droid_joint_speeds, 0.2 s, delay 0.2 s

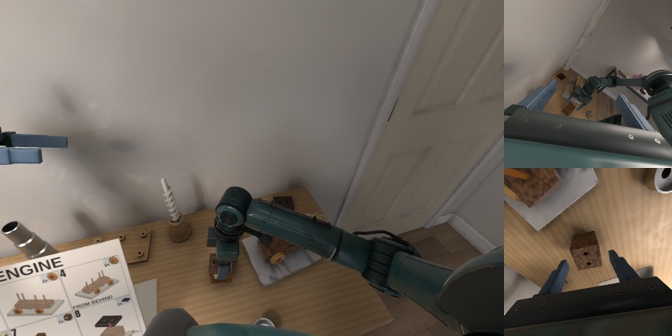R joints 33 19 -55 97 43 -90 -22, 412 -38 865, 4 20 -98, -98 22 1, 74. L joints 44 41 -13 88 -61 89 -31, 491 199 1212, 3 -96 -27, -91 -14 39, 110. Torso joints 496. Base. Head -17 41. Camera 110 -25 1432, 72 -22 -66, -29 -96 0

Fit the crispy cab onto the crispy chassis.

[-0.04, -0.05, -0.04, -0.17, -0.06, 0.15, -0.06, 0.32, 0.00, 0.00, 0.00, 0.00, 0.00, 0.00, 0.00, 0.00, 0.000, 0.000, 0.000, 0.00, 0.00, 0.00]
